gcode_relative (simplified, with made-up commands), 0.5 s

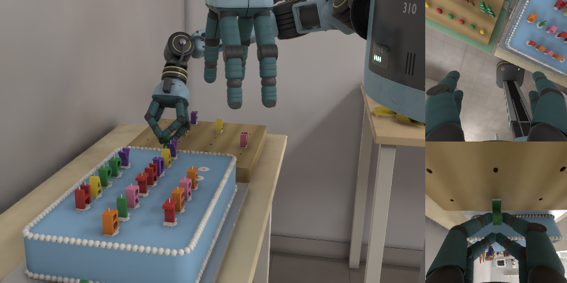R 474 -344 942, 24 54 -81, -92 40 0, 8, tips 19 -10 130, 19 14 131, -19 5 127, -19 -6 128. L 452 224 1185, 0 0 -100, 0 -100 0, 112, tips 19 66 131, 19 -66 131, -19 -66 131, -19 66 131. Base. Camera 603 815 1314, -19 -93 -31, -98 20 1

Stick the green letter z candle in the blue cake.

T1 G91 G1 X-4.5 Y39.1 Z89.5 A0.0 B0.0 C0.0 S0.0
T1 M100 (thumb) 0.0 1.0 0.2
T1 M100 (index) 0.0 -2.2 -1.2
T1 M100 (middle) 0.0 -1.3 -0.6
T1 M100 (ring) 0.0 2.1 -0.6
T2 G91 G1 X0.2 Y-0.3 Z0.0
